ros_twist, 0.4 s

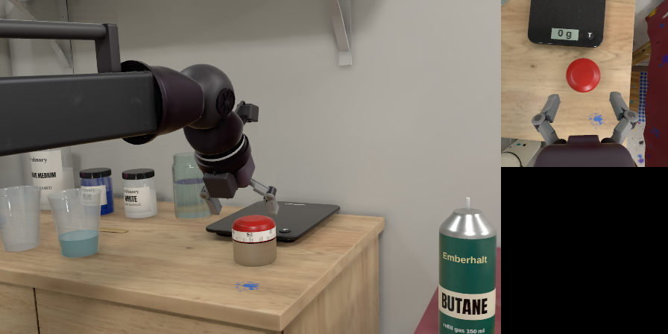R 833 600 79, 35 44 -83, 79 -62 1, 70. Camera 619 -129 264, 29 94 -16, 95 -30 -5

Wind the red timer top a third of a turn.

twist: {linear: {x: -0.082, y: -0.102, z: 0.078}, angular: {x: 0.46, y: -0.37, z: 0.00}}
gripper: {position: 0.070}
